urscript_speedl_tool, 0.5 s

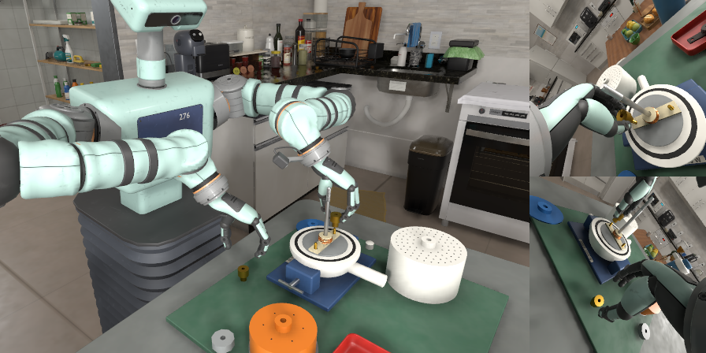R -40 408 609, 0 100 0, 95 0 -31, 50, tips 13 8 105, 20 70 106, 5 70 105. L 140 366 659, 0 100 0, -94 0 35, 13, tips 13 -25 104, 20 -52 105, 5 -50 105. Base. Camera 491, 0 40 92, 100 0 0

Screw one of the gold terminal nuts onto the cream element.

speedl(in_tool([0.000, 0.000, 0.000, 0.00, 0.00, 0.00]), a=5) # right
rq_move(95) # right
set_thumb([0.000, 0.000, 0.000]) # right
set_index([0.000, 0.000, 0.000]) # right
set_middle([0.000, 0.000, 0.000]) # right
speedl(in_tool([-0.003, 0.004, 0.010, 0.00, 0.00, 0.00]), a=5) # left
rq_move(253) # left
set_thumb([-0.003, 0.000, 0.001]) # left
set_index([0.000, -0.002, 0.000]) # left
set_middle([0.000, 0.000, 0.000]) # left
set_base([0.000, 0.000, 0.000])
